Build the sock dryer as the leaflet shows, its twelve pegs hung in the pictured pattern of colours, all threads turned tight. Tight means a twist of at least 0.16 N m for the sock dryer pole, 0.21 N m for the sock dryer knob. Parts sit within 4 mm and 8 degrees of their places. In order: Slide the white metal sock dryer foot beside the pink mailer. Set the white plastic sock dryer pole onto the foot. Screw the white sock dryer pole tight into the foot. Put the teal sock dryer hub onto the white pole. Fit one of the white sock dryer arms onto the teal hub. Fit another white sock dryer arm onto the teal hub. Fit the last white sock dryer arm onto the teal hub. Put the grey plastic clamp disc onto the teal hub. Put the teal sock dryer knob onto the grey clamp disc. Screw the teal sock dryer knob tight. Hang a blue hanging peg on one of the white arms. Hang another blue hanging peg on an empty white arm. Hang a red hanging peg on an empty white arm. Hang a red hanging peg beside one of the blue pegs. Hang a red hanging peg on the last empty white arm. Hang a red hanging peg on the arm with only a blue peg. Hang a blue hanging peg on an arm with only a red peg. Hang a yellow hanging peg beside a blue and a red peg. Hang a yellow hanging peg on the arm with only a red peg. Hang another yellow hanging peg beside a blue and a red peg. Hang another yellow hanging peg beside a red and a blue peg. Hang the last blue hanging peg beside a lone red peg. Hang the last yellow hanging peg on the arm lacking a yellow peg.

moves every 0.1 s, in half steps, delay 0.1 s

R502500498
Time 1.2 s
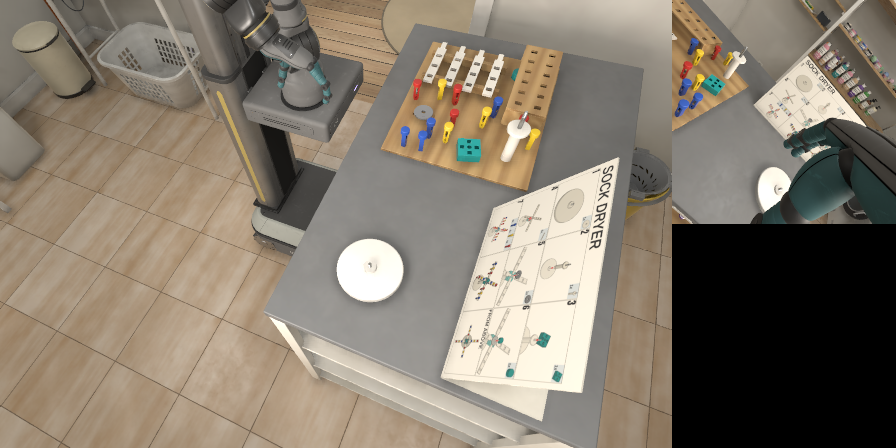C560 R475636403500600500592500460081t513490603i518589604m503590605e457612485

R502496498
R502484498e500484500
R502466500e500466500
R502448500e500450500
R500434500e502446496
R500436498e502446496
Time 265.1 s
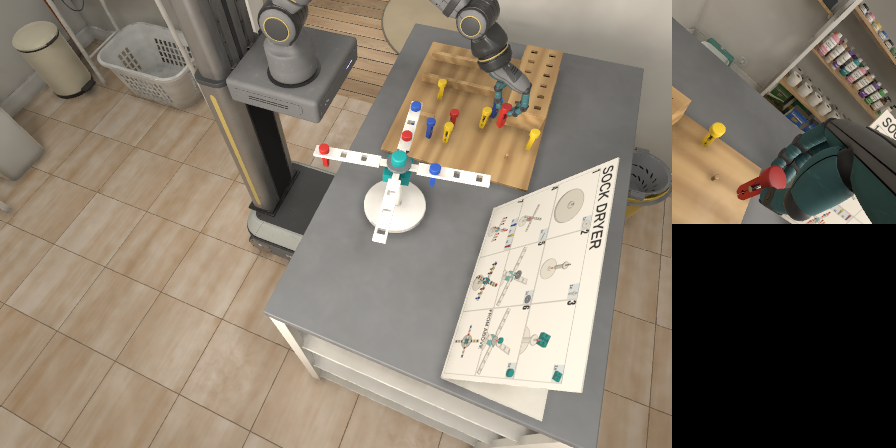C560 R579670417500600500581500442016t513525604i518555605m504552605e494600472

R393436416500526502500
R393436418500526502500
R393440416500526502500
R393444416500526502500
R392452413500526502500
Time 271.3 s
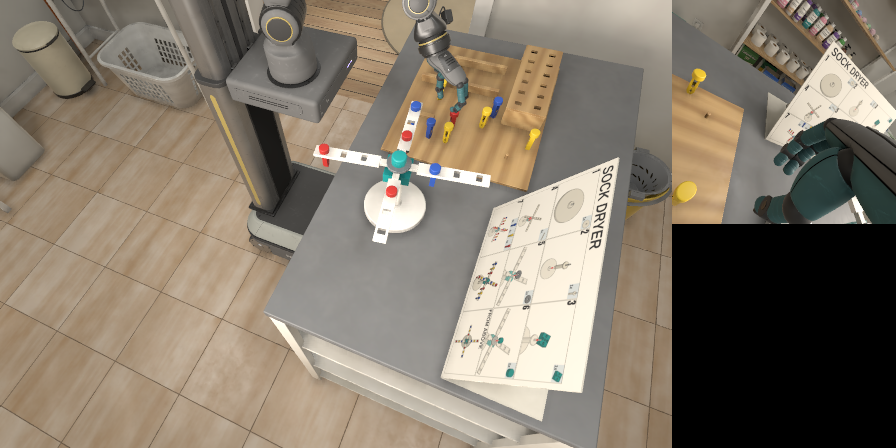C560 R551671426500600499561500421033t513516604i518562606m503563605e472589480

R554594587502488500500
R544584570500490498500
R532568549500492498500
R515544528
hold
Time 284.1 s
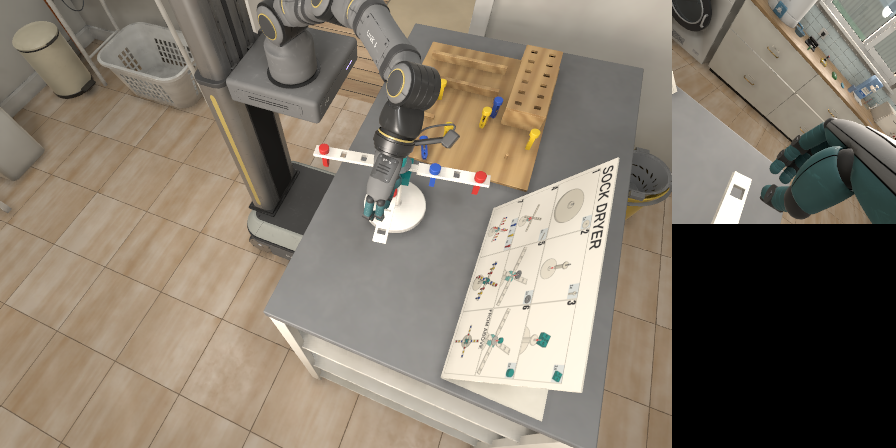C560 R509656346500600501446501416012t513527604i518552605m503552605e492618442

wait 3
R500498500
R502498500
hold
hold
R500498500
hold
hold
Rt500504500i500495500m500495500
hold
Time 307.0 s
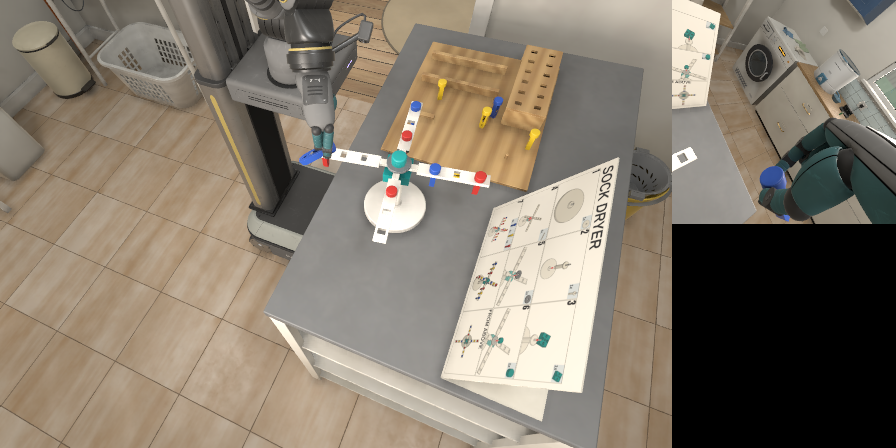C560 R488623356500600501499501400010t513524604i513555605m505538553e448600447

Re530482523
hold
hold
hold
hold
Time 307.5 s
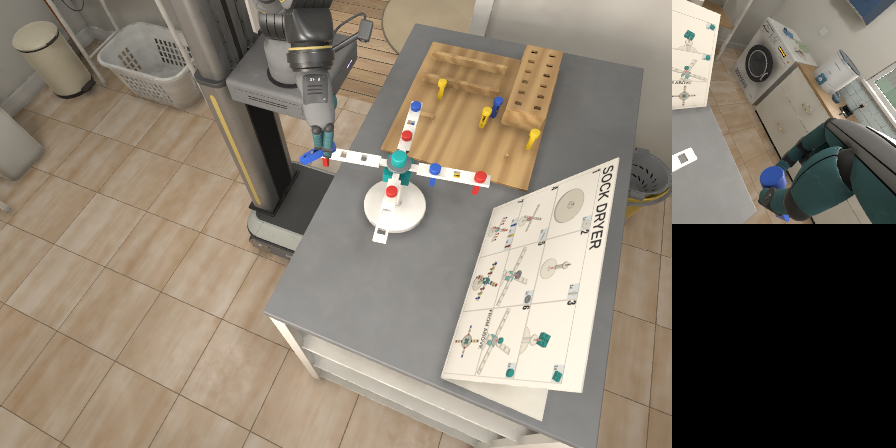C560 R488623356500600501499501400009t513524604i513555605m505538553e453597450

R502498500498502502500
R506492499494512501500
R510488497488522503500
R516496496484532502500
R518510496480538504500
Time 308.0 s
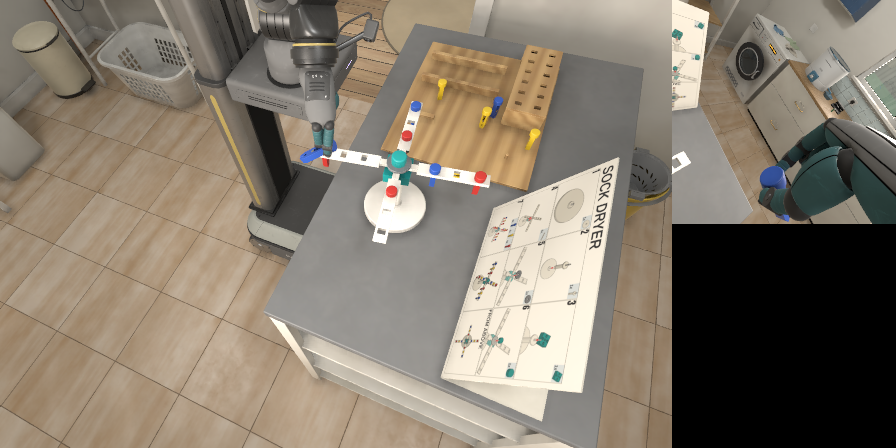C560 R488621356499600497492497400009t513524604i513555605m505538553e454596451

R518522496476542502500
R519528494474544502500
R519528494474544500500
R521530494474544498500
R521530494474544496500
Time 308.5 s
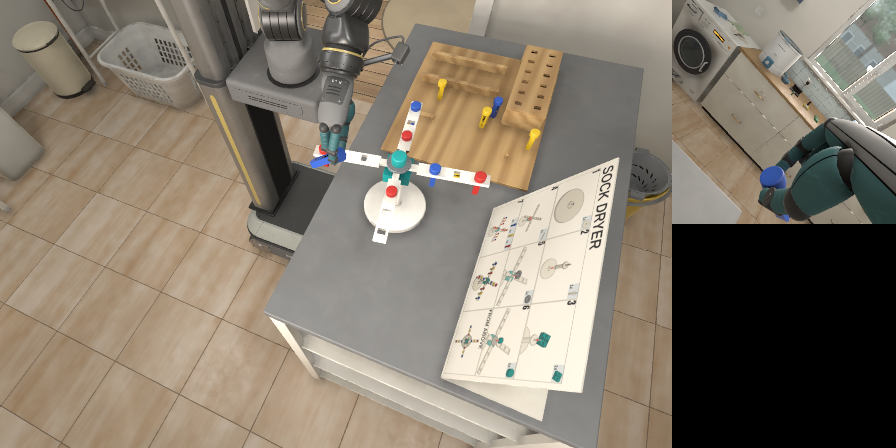C560 R492626354495598481463481409009t513524604i513555605m505538553e459595454

R521530494472544495500
R520530496472542493500
R520530496472542493500
R520532496473540491500
R521530494471540489500
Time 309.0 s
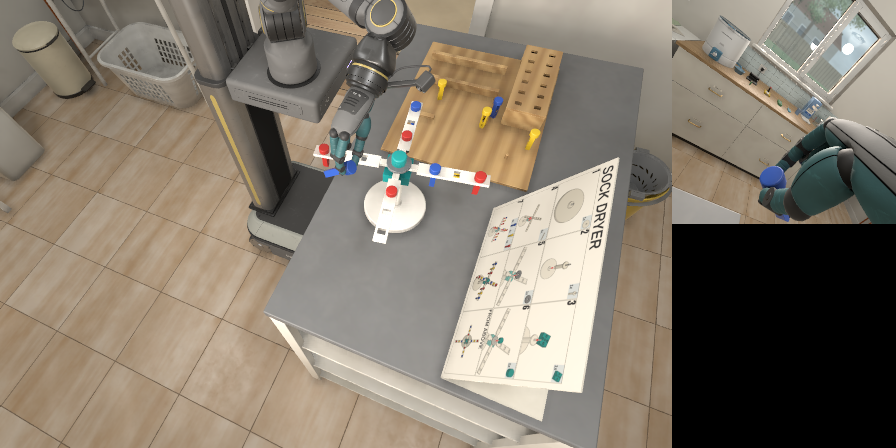C560 R496632353491593465436467430009t513524604i513555605m505538553e465597452

R519530494471540487500
R519530494471540485500
R519530494471540485500
R519532494469538485500
R521532494469538483500
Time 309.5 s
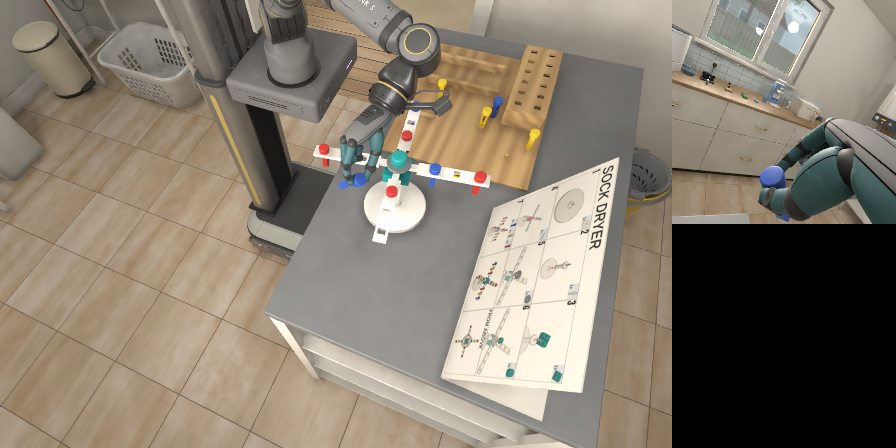C560 R499638351487585450417463459009t513524604i513555605m505538553e473602446

R519530494470536481500
R519530494470536481500
R519530494470534481500
R521532494470532479500
R519532494468532477500
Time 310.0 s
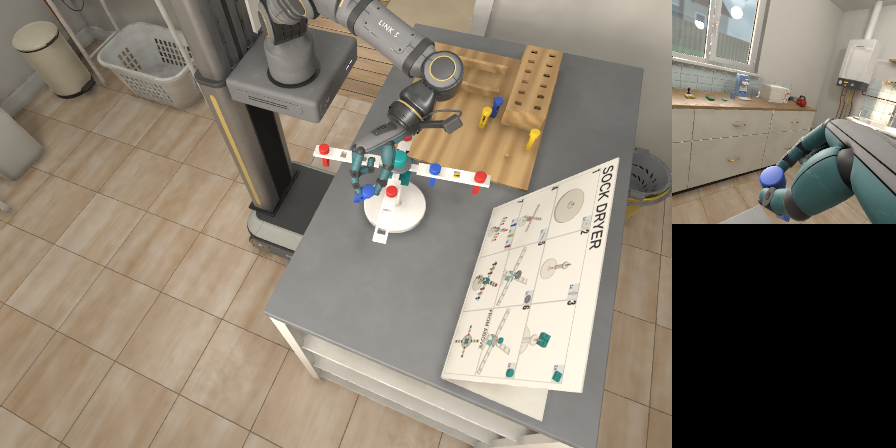C560 R503644349483575436405470489009t513524604i513555605m505538553e480610441

R519532494468530475500e526548476
R518532496468530475500
R518532496468528473500
R517530494468526475500
R515528495476520480500
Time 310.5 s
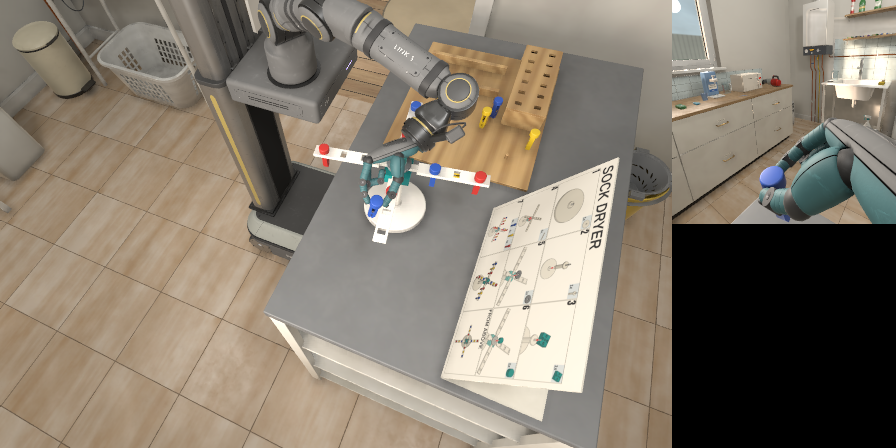C560 R507651348481562424402488515009t513524604i513555605m505538553e486620437

R508528497483514486500
R506536501493508493500e527516509
R504530498493506493500e546508528
R504514498495504493500e547502535
hold
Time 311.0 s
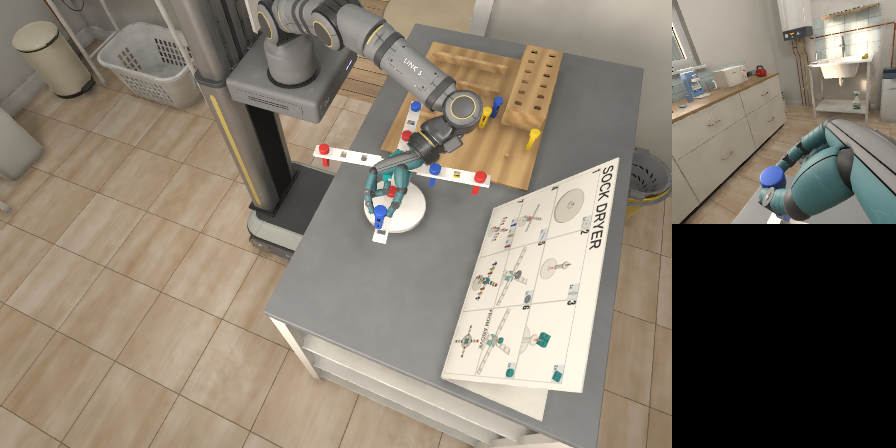C560 R508658347478556420403498525009t513524604i513555605m505538553e492625437

R500492500
R498496500498500500500
hold
hold
hold
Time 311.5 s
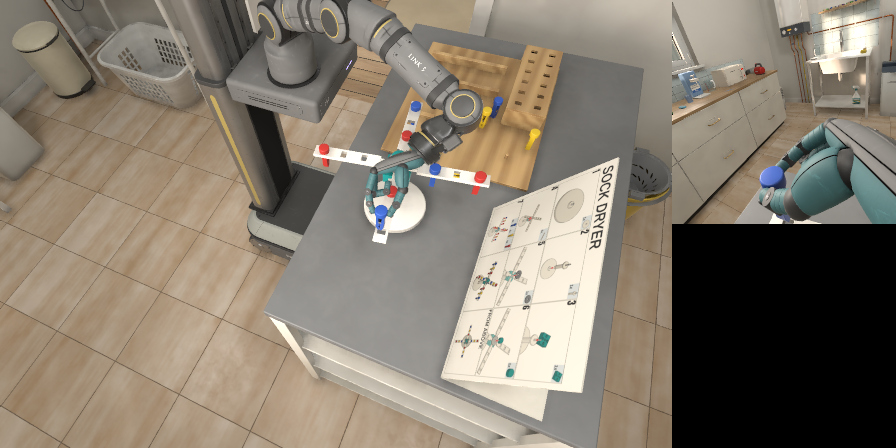C560 R509657347479555419403501525009t513524604i513555605m505538553e496625440

R502508498500500498500
R502516496502498496500
R504526496e511508507
R502532498e521510514
R502542500e530518519
R500552500e532524519
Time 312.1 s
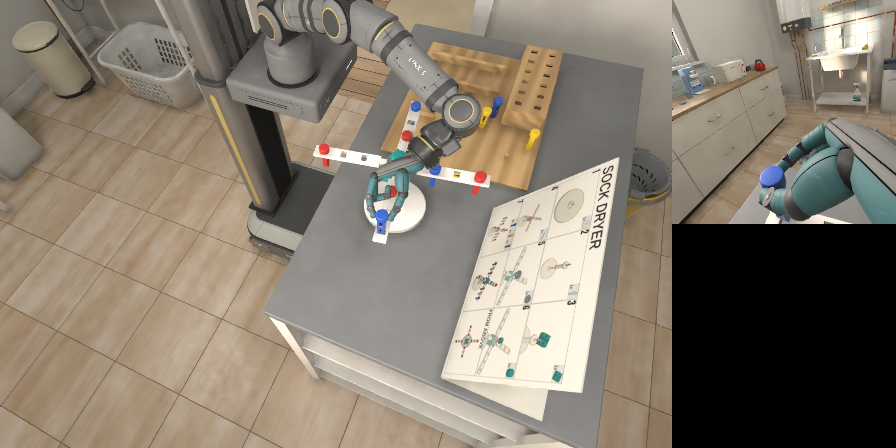C560 R509660346481556419403502525009t513524604i513555605m505538553e497626441

R500558500e533530517
R500556500t500506498i500496499e527530515
R500540500t500502500i500499500e519524512
Rt500499500i500501500e508512505
R500506500t500498500
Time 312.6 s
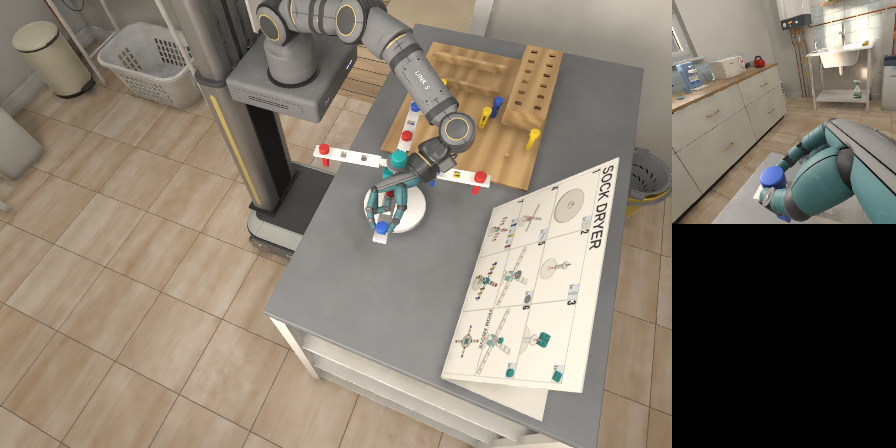C560 R509671346481556419403502525010t513524604i513556605m505538553e503632444

Rt500498500i500501500
Rt500497500i500502500
Rt500493500i500506500m500500501
Ri500506500m500499505
Rm500500505
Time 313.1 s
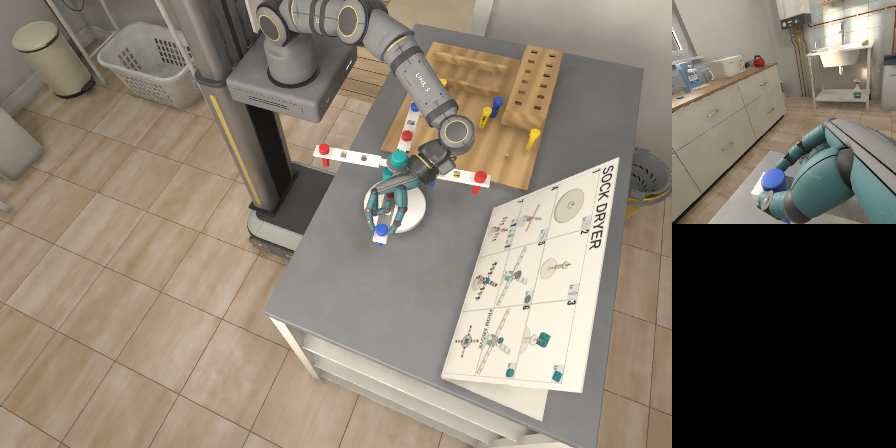C560 R509672346481556419403502525016t512520605i513559605m505538553e504632444

Rm500500505
Rm500500505
Ri500501500
hold
Rm500500501
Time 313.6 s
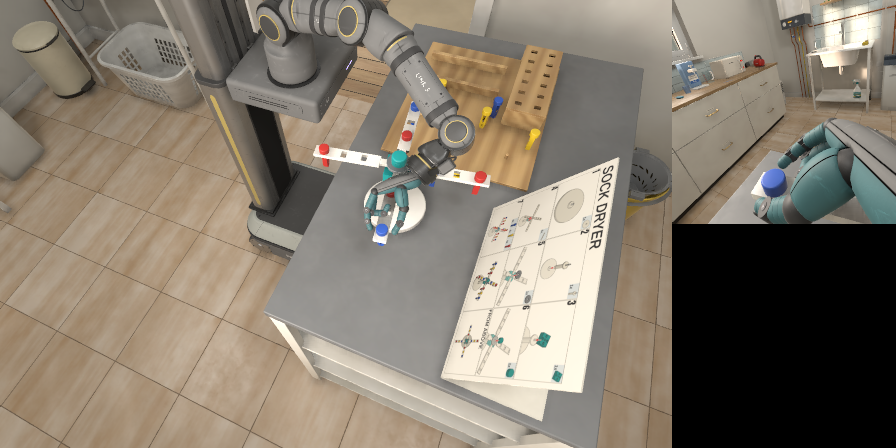C560 R509672346481556419403502525022t512515604i513563605m505537561e504632444

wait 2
R500472500
R502446502502498502500
R515436513509494509500
R527446529520488518500
R541464538530484525500
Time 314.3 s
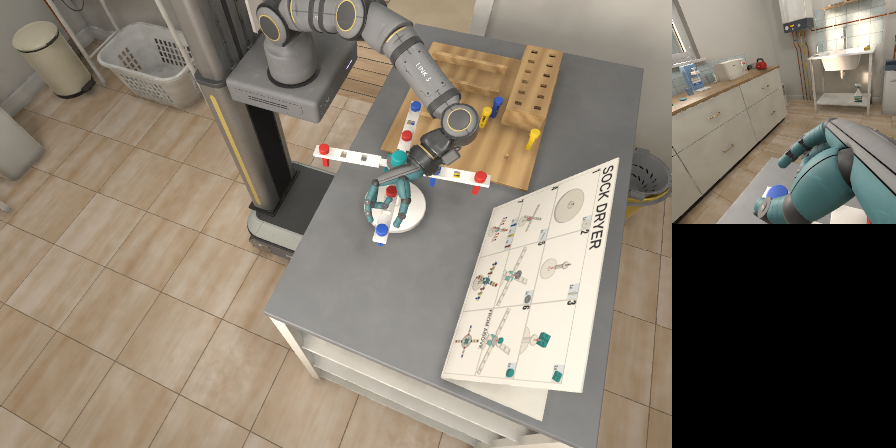C560 R510665347481557420403499523022t512515604i513564605m505537562e503630445

R546476545534480527500
R548486545536478527500
R550488547536478527500
R550490545536476527500
R550490547536476525500
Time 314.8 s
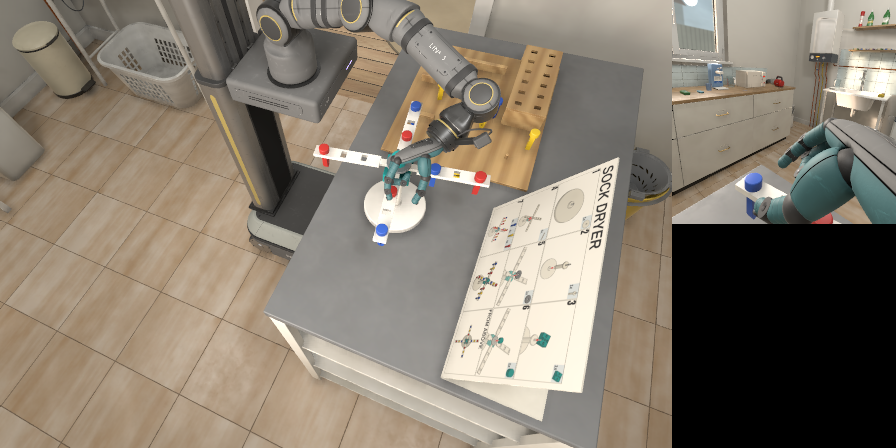C560 R520661357479571433403477505022t512515604i513564605m505537562e505628449

R548490545536474523500
R548490545536474521500
R548490545536472521500
R550490545538472520500
R548490545538472520500
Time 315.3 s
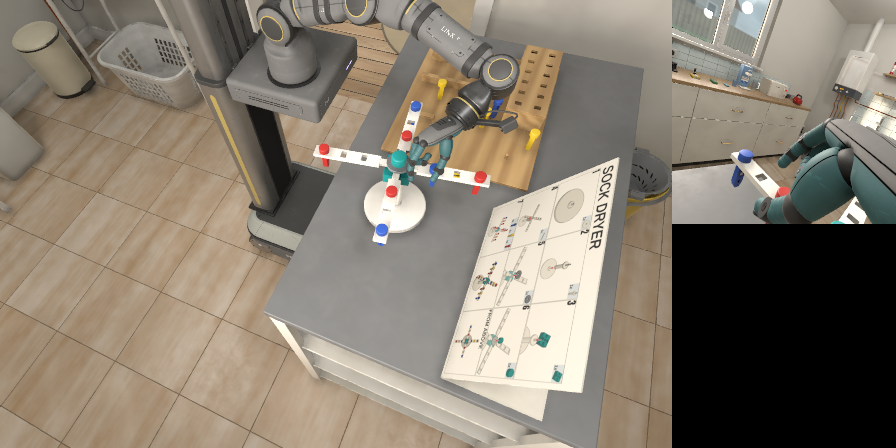C560 R530659367477583449410463479022t512515604i513564605m505537562e507626453

R548492545539470518500
R548498545537470516500
R548502545537468514500
R548508545537468512500
R548512545537468512500
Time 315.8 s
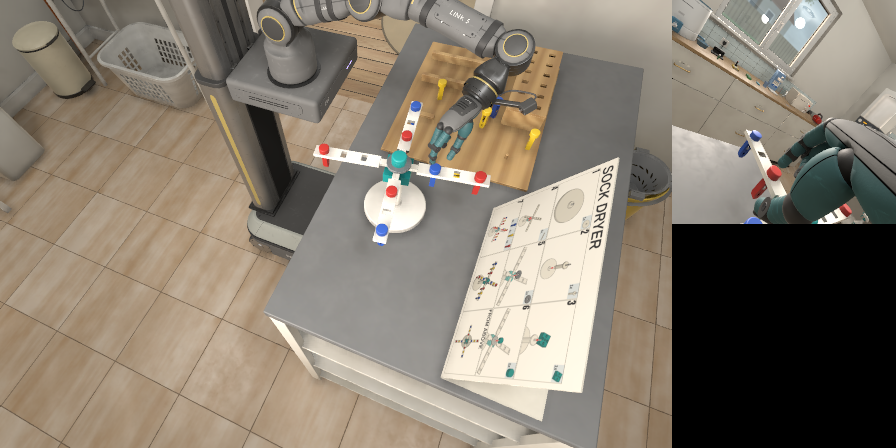C560 R540659377476591467422462450022t512515604i513564605m505537562e509625456

R548522545537468510500
R548530545537468510500
R548542545537468508500
R548554545538466506500
R548574543538466504500
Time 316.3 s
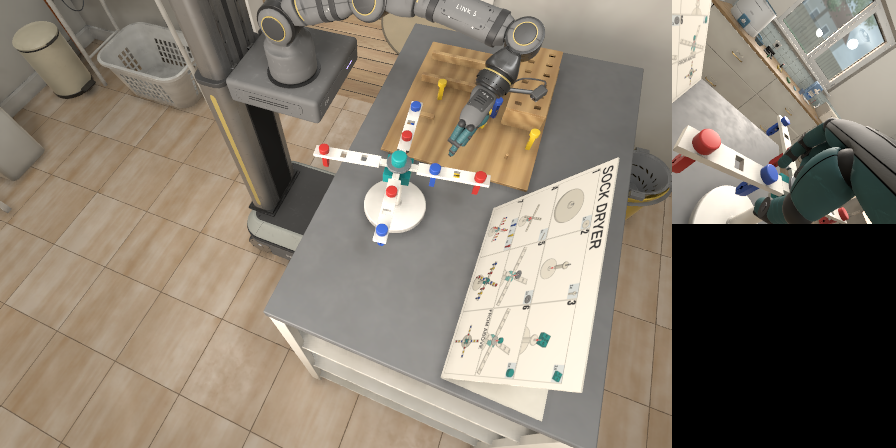C560 R550665387474596487439473425022t512515604i513564605m505537562e510627458

R548592545538466502500
R548610545538466502500
R548620545538466500500
R548626543538468498500
R546624541536470497500
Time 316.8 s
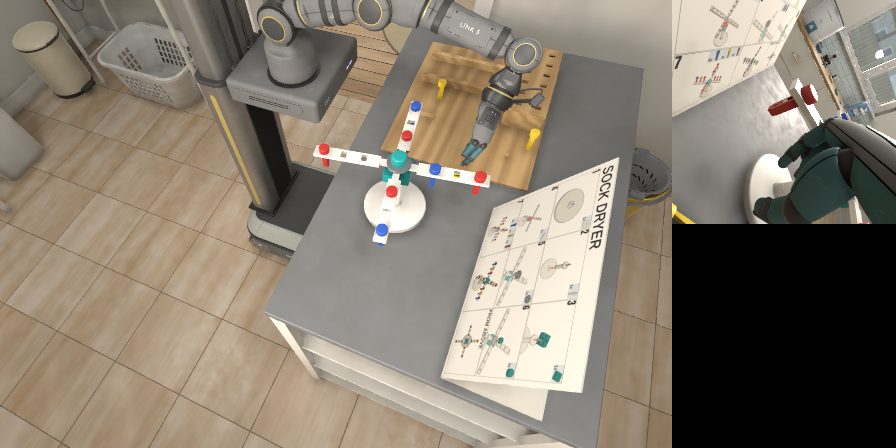C560 R560686397473596507460495408022t512515604i513564605m505537562e513632458

R537606534530476497500
R526584523520482496500
R513552511512490497500
R506526505
R502508500502498498500
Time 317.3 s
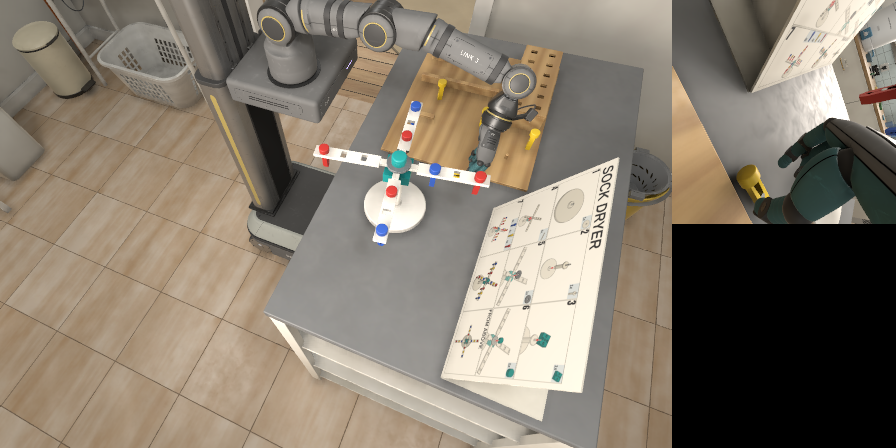C560 R566704403473594519474512404022t512515604i513564605m505537562e515643456

hold
hold
hold
R498516496502502498500
R499534494t500503500i500498500
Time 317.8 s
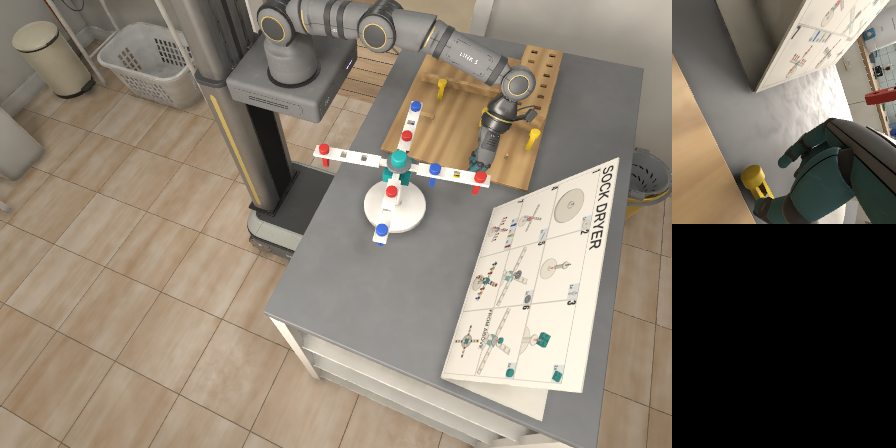C560 R567705403473594520474513404022t512515604i513564605m505537562e515644456

R499546494502502498500t500509500i500492500
R500544496t500503500i500496500
R500530498t500505499i500496499m500500499
Rt500501500i500499500m500500501
Rt500504500i500497500
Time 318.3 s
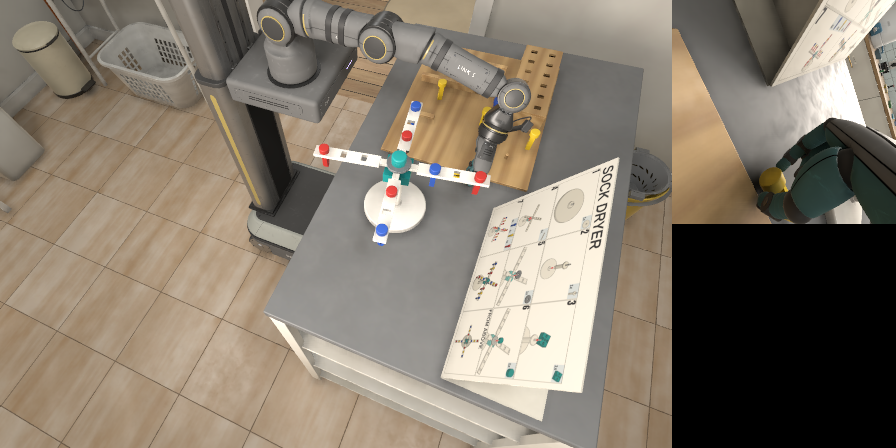C560 R567713403474594521473514405014t513521604i513558605m505537562e515650455

Ri500498501m500500501
Rt500504500i500497500
Rt500501500i500498500
Rt501504499i501496499m500500499
Rt501507498i501494498m500500497
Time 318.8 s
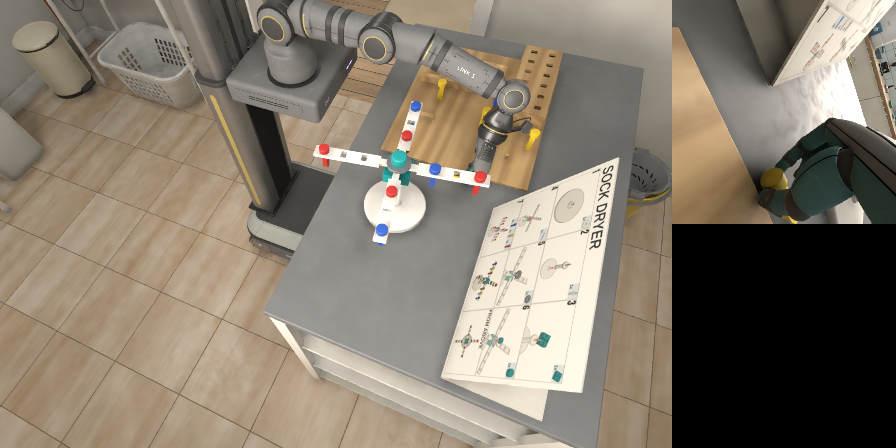C560 R567713403474594521473514405011t512523605i513556605m505537563e515650455

R500486498
R498460498502498498500t501507498i500494499m500500497
R494436497509492495500t501505499i500495499m500500497
R486426497517482490500t500503500i500497500
R480426496524474484500m500500498
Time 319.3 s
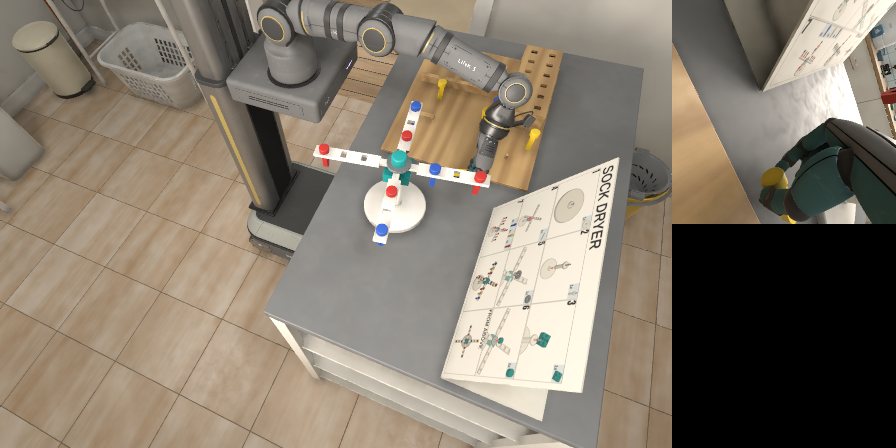C560 R566706402475594523476517404009t513525604i513556605m506537558e514645455

R478430498528470481500
R478434498530468479500t500504499
R478438498530468479500i501495499
R478438496528468477500t501505498i501494498m500500499e439436470
R478438496529468475500t500504499i500495499
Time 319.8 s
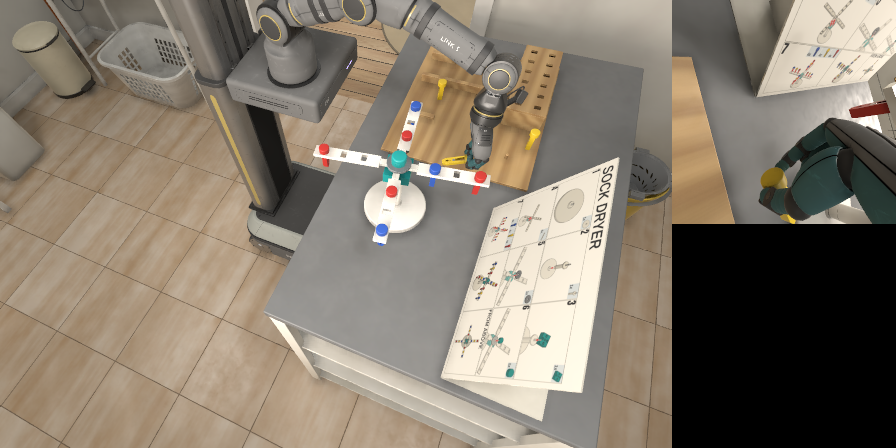C560 R562693403482591537500537407009t513524604i513556605m506537557e505623452

R478438496529468473500t500503499i500497499
R478438496529470473500t500504499
R478438496527470472500t501505499i501496499
R478438496527470470500i501495499
R478440496525470468500
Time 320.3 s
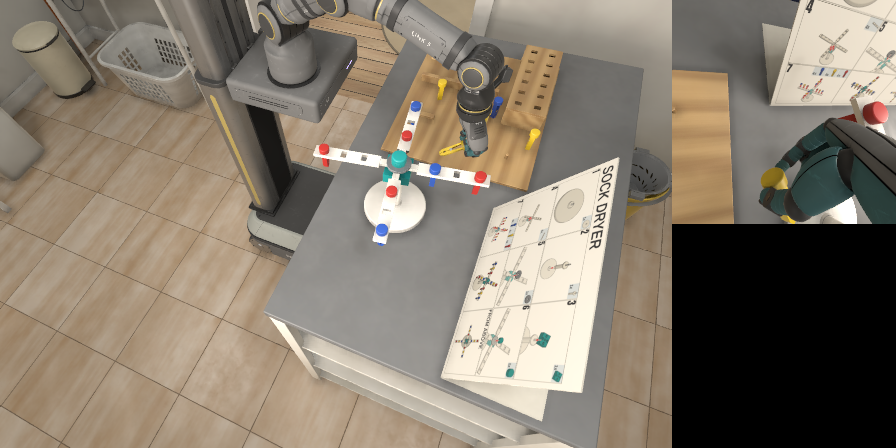C560 R558680402489586551529551419009t513524604i513556605m506537556e493614446

R476442496525472468500t500505499
R476442498525472468500t500506499i501494499m500500499
R474444500525472468500t500507498i501493498m500501498
R474446500525474466500
R472450501523474464500t501508498i501492498m500501498
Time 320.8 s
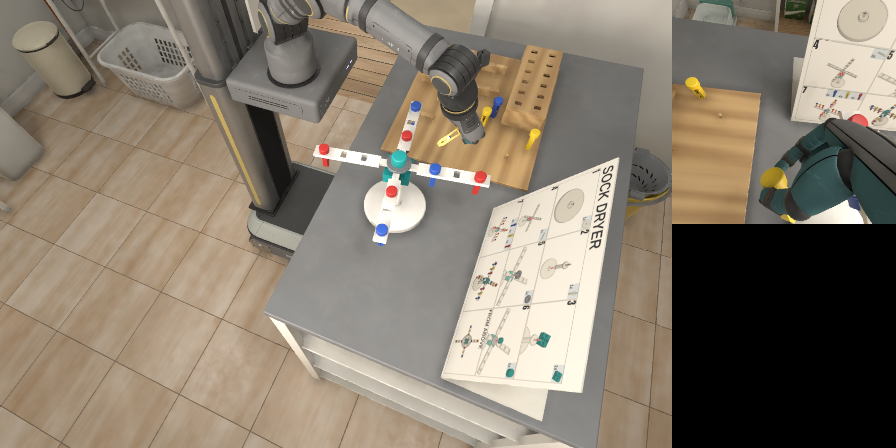C560 R554668402496577563556554437009t512525604i513555605m506537555e483611442

R472454503524476462500
R469456505522476462500
R467460509522476462500
R463464511522478462500
R461472512522478462500
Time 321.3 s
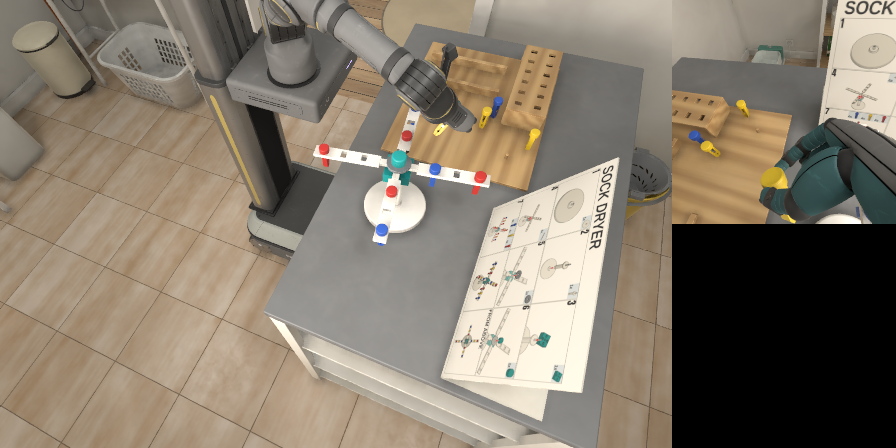C560 R548658404503566575579544457009t513525604i513555605m506538553e473610437

R456478516522480460500
R452486520520480460500
R447492525520482458500
R443498527520482458500
R443500529520484458500
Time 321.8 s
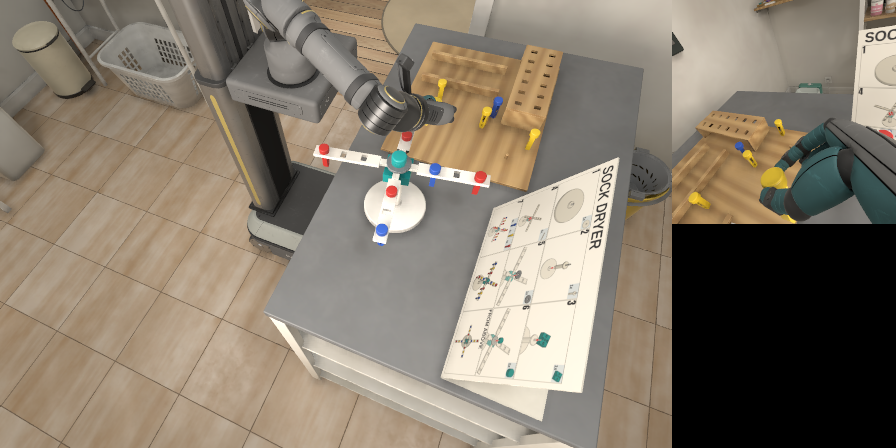C560 R538654408509553584594524475009t513525604i513555605m506538553e462611434

R447508527518486461500
R458518522513488467500
R470522515508492477500
R485516509t501505499i500495499
R494508503502498496500t501503499i500496499m500499501
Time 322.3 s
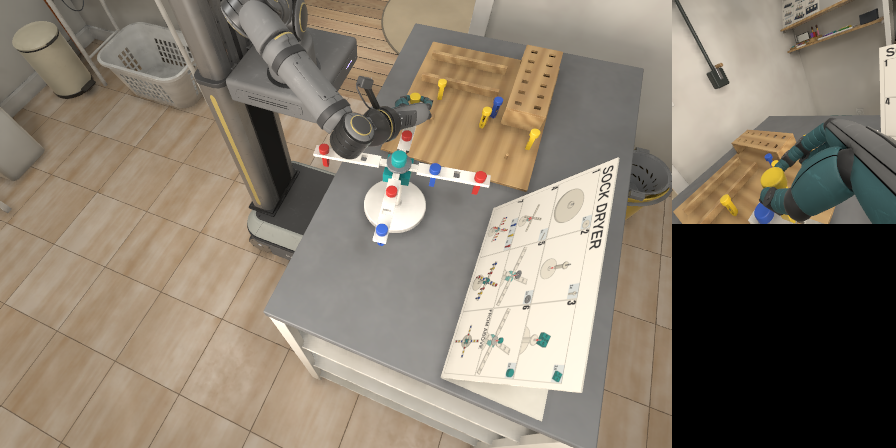C560 R529656413513542590599503484009t513525604i513555605m506538553e452613432

R500502502m500499502
Rm500499503
hold
hold
hold
hold
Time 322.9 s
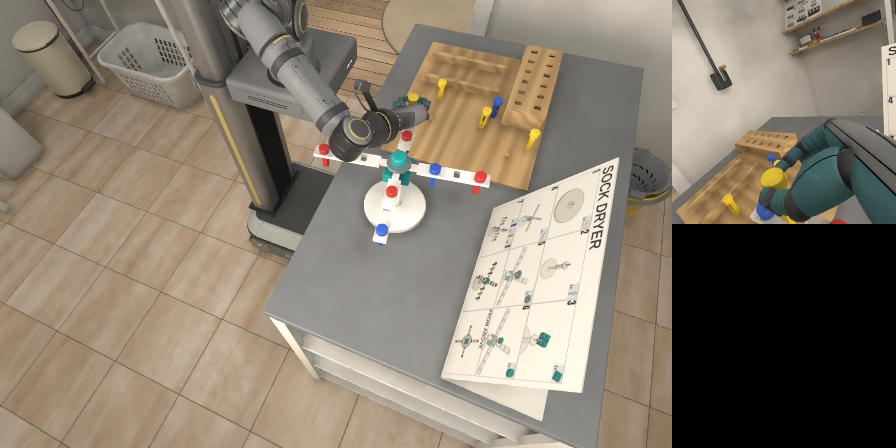C560 R529657413513541590599502485009t513524604i513555605m506537556e451614432

R502500500
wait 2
R502508498496502498500
R502518496492504497500
R502528496
R500536498494502497500
R500542500492500499500
R500548500488500501500
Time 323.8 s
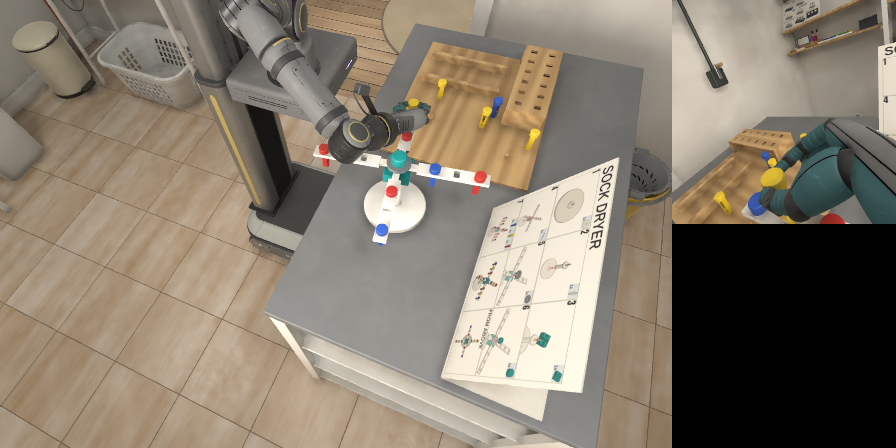C560 R529661413515544589599500483009t513524604i513555605m506537556e451614432

R502548502480500504500
R502546502473500506500t500503500i500497500m500500501e495492506
R502530502477500506500t500501500i500499500
Rt500499500i500501500m500500499
R502504500494500501500t500499500m500500499
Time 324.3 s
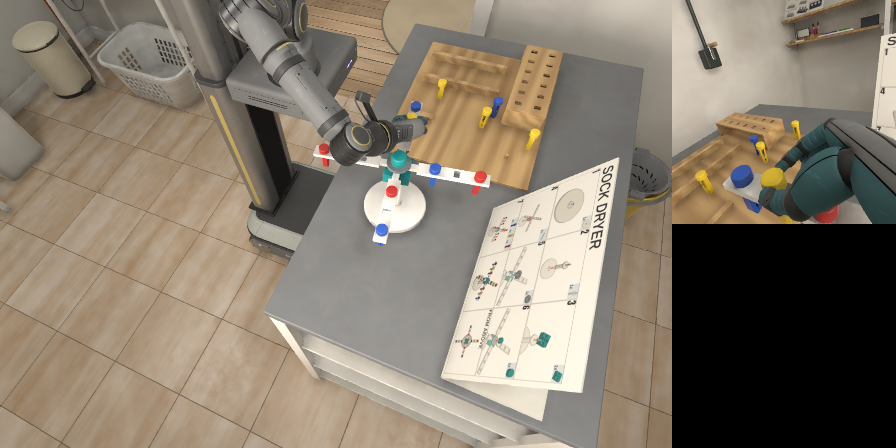C560 R529670413514555582599500483010t513524604i513556606m506537557e450615432

Rt500498500i500502500
Rt500497500i500503500
R500500500t500494500i500506500m500500501
Rt500494500m500500504
Rt500495500m500500505
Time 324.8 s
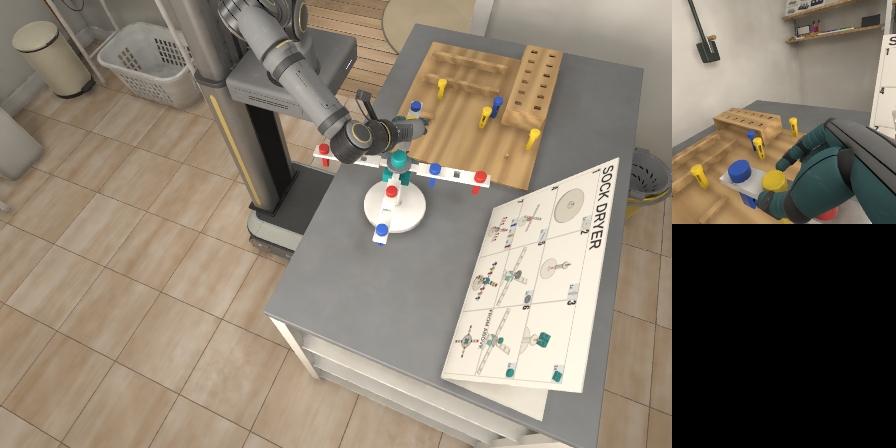C560 R529671413514558580599500483015t513520604i513560605m506537556e450614432

Rm500500505
Ri500501500
hold
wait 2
R502474500
R502448500
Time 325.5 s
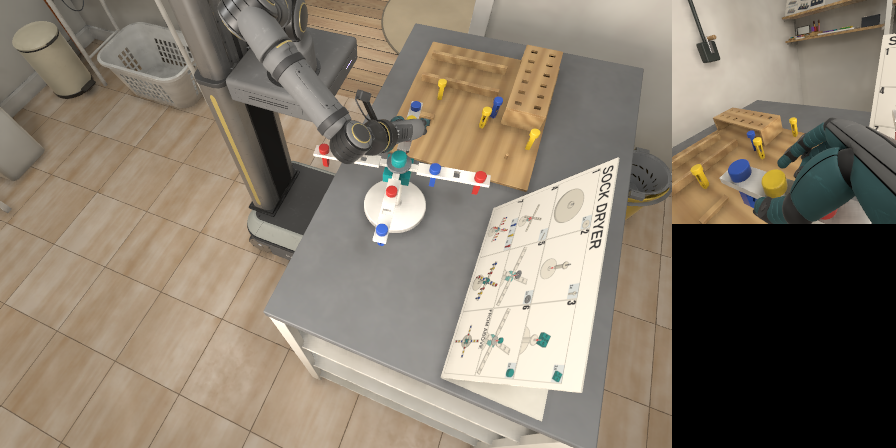C560 R529671413514558580599500483022t513515604i513563605m506537562e450614432

R502430500
R500432500
R500452500
hold
hold
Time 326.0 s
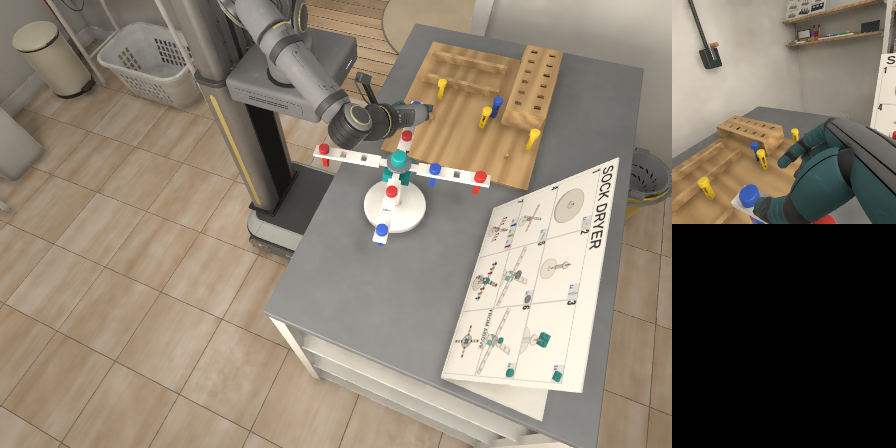C560 R529660413514558580599500483022t513515604i513563605m506537562e451609436

hold
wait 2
Rt500497501i500504501m499500504
Rt500489501i501512501m499501517
Rt500481500i503519500m498518535
Rt500478498i505518499m498546538
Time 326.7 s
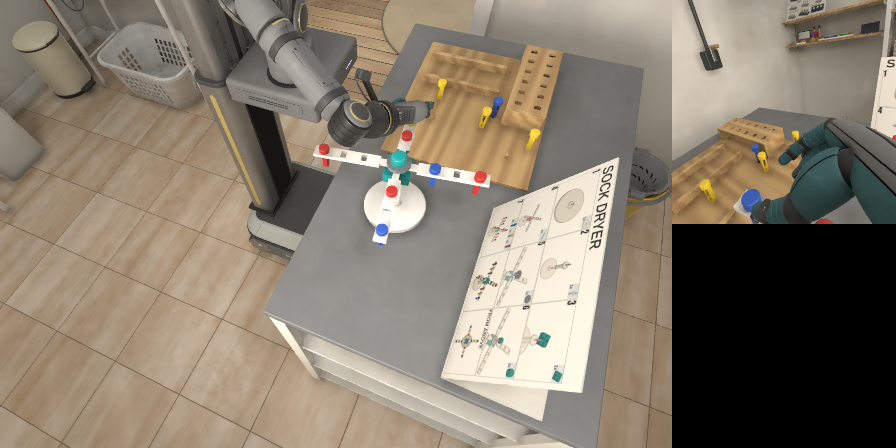C560 R529659413514558580599500483032t512509605i513571607m505536573e451609436

Ri504514498m499546526
Rt500491498i502508498m500536509
Rm500518500
Rm500508499
hold
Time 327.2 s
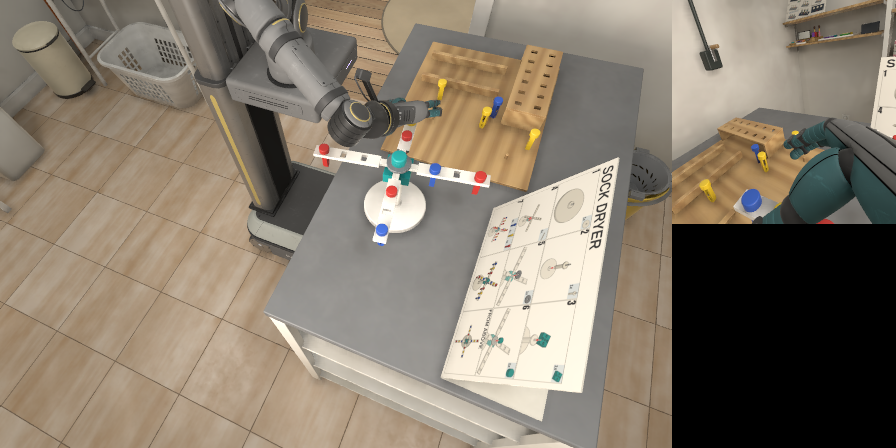C560 R529659413514558580599500483081t512490603i517589604m503588606e451609436

hold
R508494517492498497500
R519494536482494494500t500508501i500497501m500497500
R530506561471490491500t500513501i500492501m500491500
R537526578463486490500t500516501i500489501m500488500
R542540586459484490500t500514500i500488500m500488500
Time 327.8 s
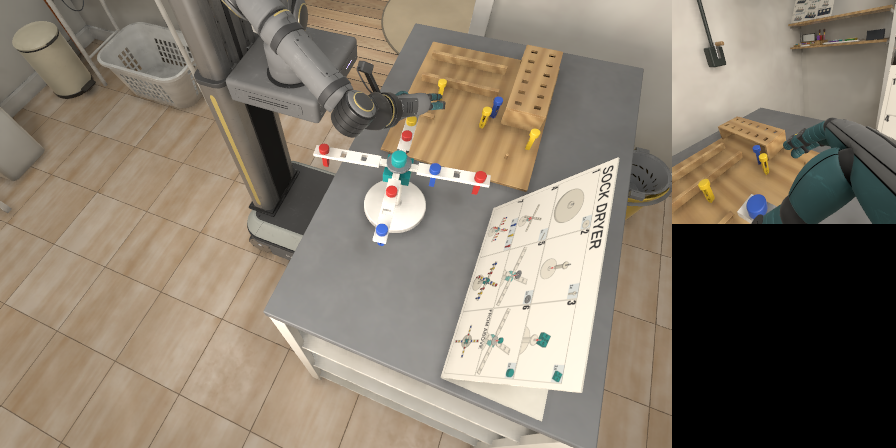C560 R531659417513563576599496486077t513496604i517586605m503586605e451606439

R544546591457482492500t500513500i500489500m500488500
R545548593457480492500t500506500i500489500m500488500
R544550592456478494500t500507500i500488500m500488500
R544550592456478494500i500499500m500501500
R544548592456478496500t501509500i500498500m500501500
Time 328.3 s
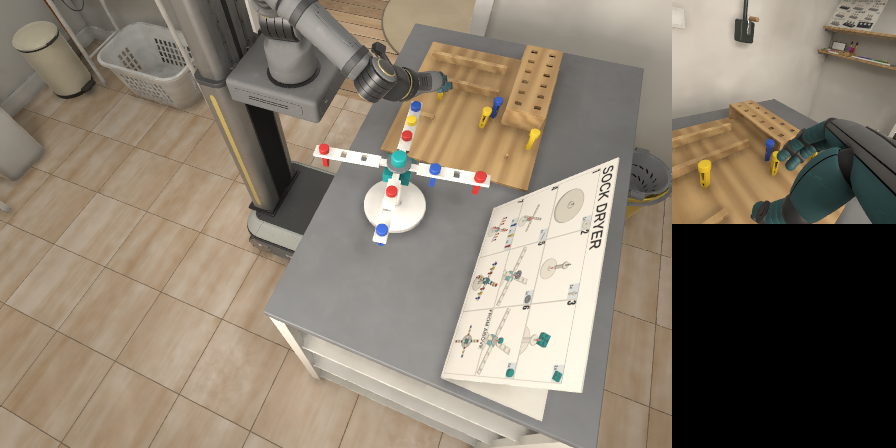C560 R540669435509583555599488501042t513512604i517567605m503567605e453599446

R543548594456476496500t500502500i500497500m500497500
R545548595458476498500m500496500
R545550593458476498500i500498500m500498500
R545550593458476500500t500499500i500499500m500499500
R544550592458474502500m500498500
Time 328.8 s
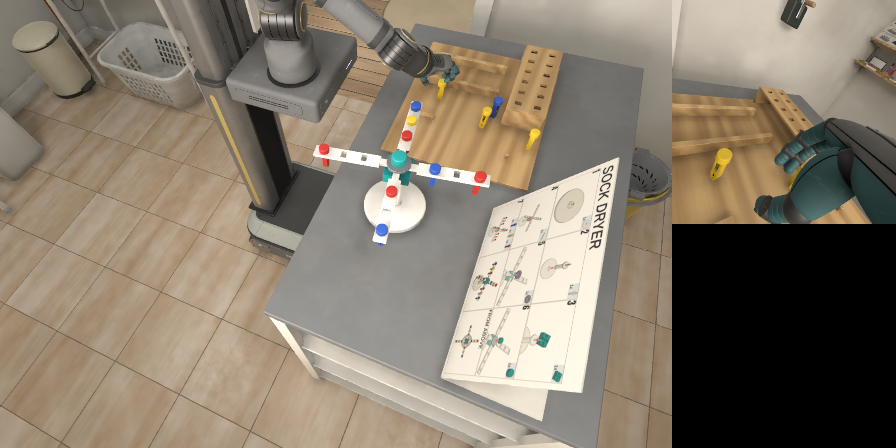C560 R549680454504596529597489522035t513517604i517563606m503565605e459596451

R544550592460476502500
R537548578466478503500
R529544559474484502500
R517530534
R508516517
